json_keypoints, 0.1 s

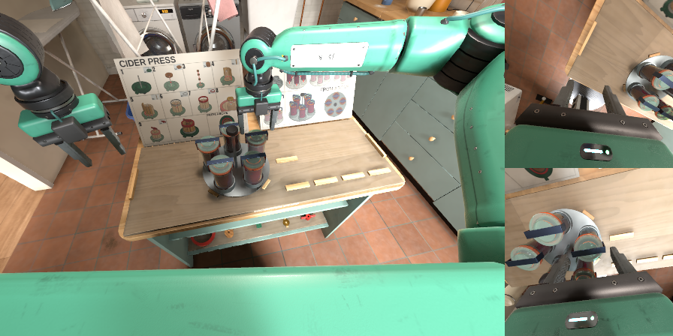R 563 -24 165, 0 0 -100, 18 -98 0, 81. L 408 322 229, 0 0 -100, 50 -86 0, 57. Camera 129 0 540, 60 -1 -80, -2 -100 0
{"right": {"points": [563.4, -24.0, 285.0, 554.2, 26.1, 165.2, 572.2, -73.4, 164.9]}, "left": {"points": [407.9, 321.6, 349.1, 427.0, 288.3, 229.0, 388.0, 355.3, 229.2]}}

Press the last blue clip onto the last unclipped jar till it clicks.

{"right": {"points": [557.1, -34.7, 332.2, 548.0, 15.3, 212.3, 566.0, -84.2, 212.1]}, "left": {"points": [407.4, 321.9, 349.2, 426.6, 288.6, 229.1, 387.7, 355.5, 229.3]}}
